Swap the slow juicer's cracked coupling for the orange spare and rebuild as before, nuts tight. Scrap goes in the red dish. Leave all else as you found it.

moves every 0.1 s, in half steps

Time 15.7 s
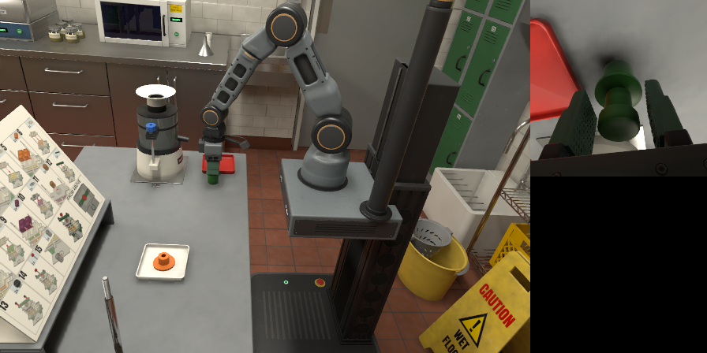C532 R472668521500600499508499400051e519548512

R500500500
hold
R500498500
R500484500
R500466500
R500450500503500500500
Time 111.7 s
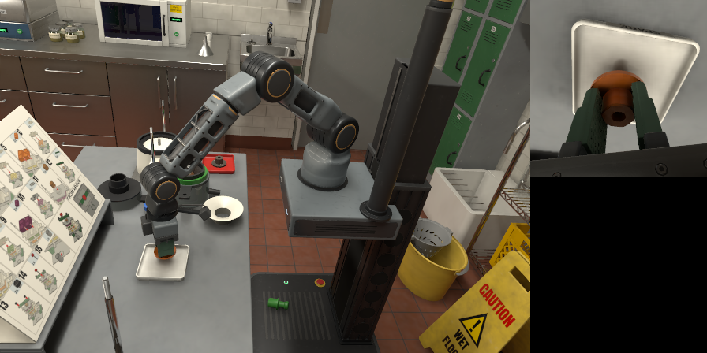C532 R453670427500600500541500409027e509567467

R517446577501518499500
R513446588501524499500
R509448592501526499500
R505450596500528500500
R502452599500530500500
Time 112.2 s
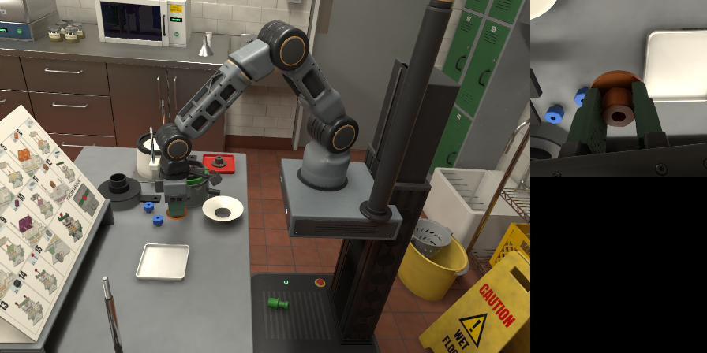C532 R457655451500600499519499402027e517553482

R496456599501530499500
R492460600501528499500
R487464601501528499500
R483468600501528501500
R479470601501530501500
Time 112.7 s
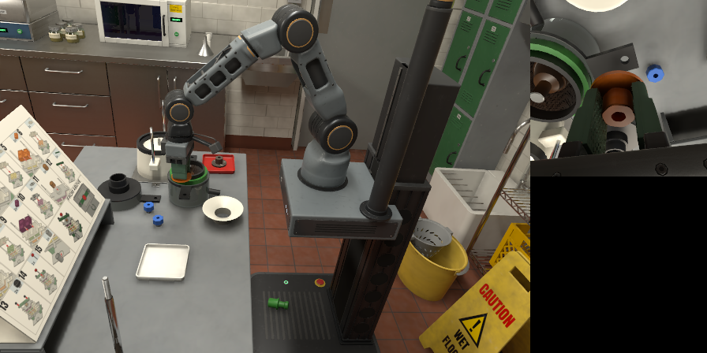C532 R455645475500600499496499400027e522546494

R473476601501530499500
R468480601501528499500
R462486600500528500500
R459488600500528500500
R454494597501528501500
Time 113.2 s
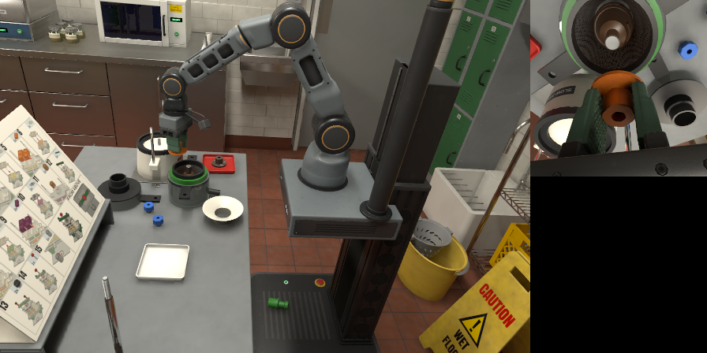C532 R446639504500600499467499406027e520547504

R449500596501528501500
R445508591500528500500
R441514590500528500500
R437522582501522501500
R441530571501516501500
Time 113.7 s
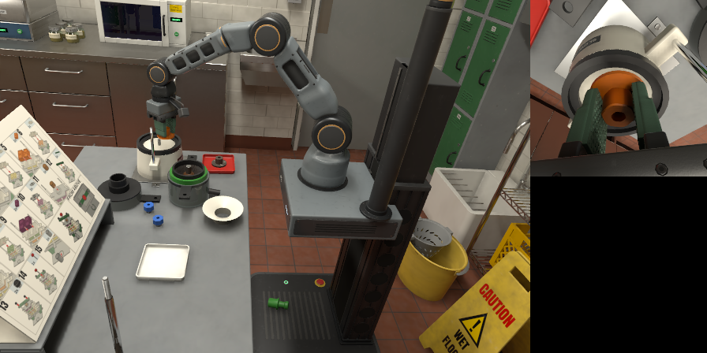C532 R433641527500600499446499416027e508557514

R457530548500510500500
R473526527
R488514508501500501500
R496506501
hold
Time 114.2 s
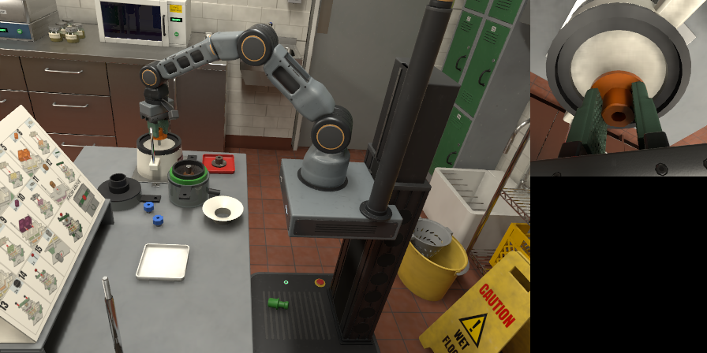C532 R425647536499600500441499419027e501564517

hold
R500506500
R501514499
R501520499
R499520499
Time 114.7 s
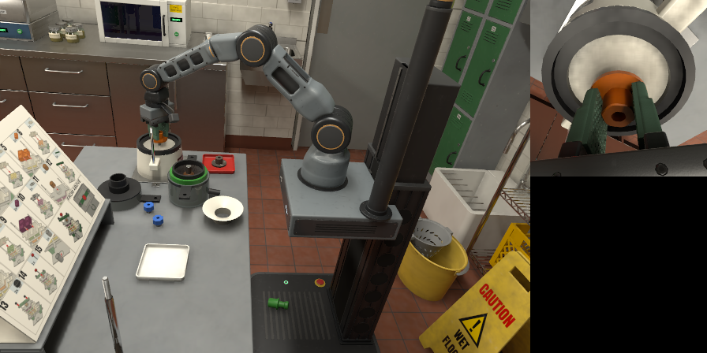C532 R425650536499600500441499419027e501565517

R500522500
R500522500
R500520500
R500516500
hold
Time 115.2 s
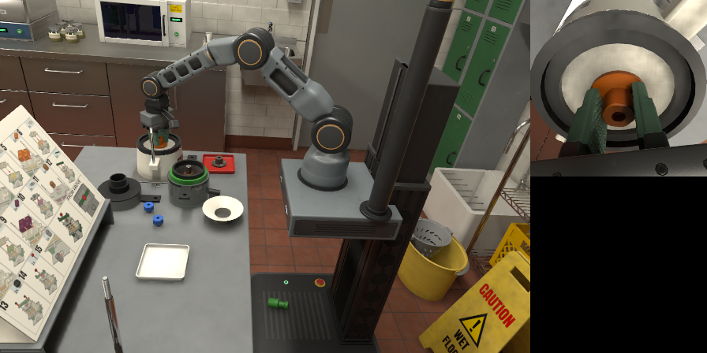C532 R425655536499600500441499419027e499567518

hold
R500502500500500500513
R500502500500500500517
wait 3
R500500500
hold
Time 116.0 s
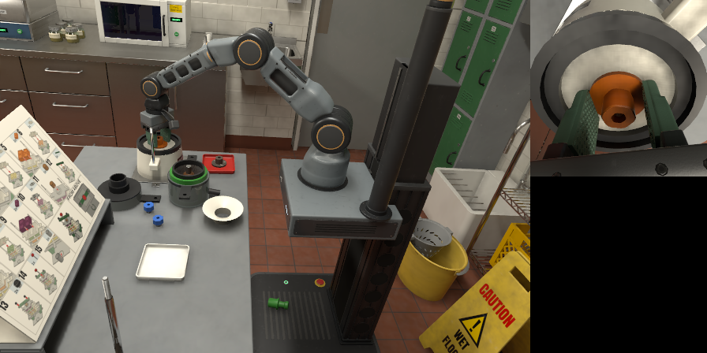C532 R425655536500600500442500419044e499567518

R500496500
R500484500
R500472500
R501464499
R509464495500502500503
